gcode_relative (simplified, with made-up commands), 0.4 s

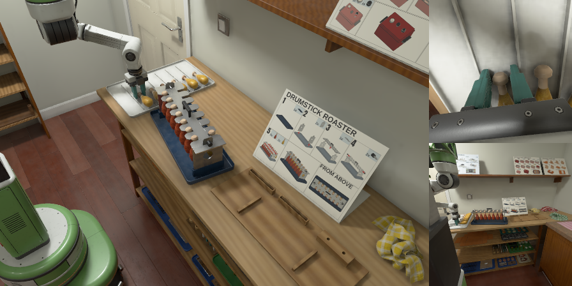R 630 110 918, 0 0 -100, 100 -6 0, 33. Base. Camera 31 -1208 1905, 46 57 -68, 78 -63 0

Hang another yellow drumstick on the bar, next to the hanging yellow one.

G91 G1 X0.0 Y0.0 Z0.0 A0.0 B0.0 C0.0 S23.0
